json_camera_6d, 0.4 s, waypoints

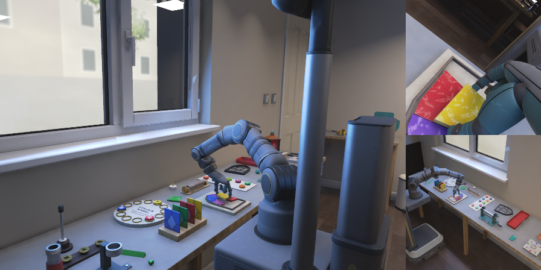R 92 268 1314, 9 95 29, 77 12 -62, 37, tips 13 6 105, 13 74 106, 5 37 53. Base. Camera 524, 2 -99 -16
{"arm": {"position": [0.092, 0.268, 1.314], "rotation": [0.630, -0.280, 0.724, 0.772, 0.122, -0.624], "gripper": 0.037, "thumb": [0.013, 0.006, 0.105], "index": [0.013, 0.074, 0.106], "middle": [0.005, 0.037, 0.053]}, "base": [0.000, 0.000, 0.000]}

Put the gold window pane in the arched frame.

{"arm": {"position": [0.093, 0.278, 1.311], "rotation": [0.629, -0.292, 0.721, 0.772, 0.123, -0.624], "gripper": 0.038, "thumb": [0.013, 0.005, 0.105], "index": [0.013, 0.076, 0.106], "middle": [0.005, 0.037, 0.053]}, "base": [0.000, 0.000, 0.000]}
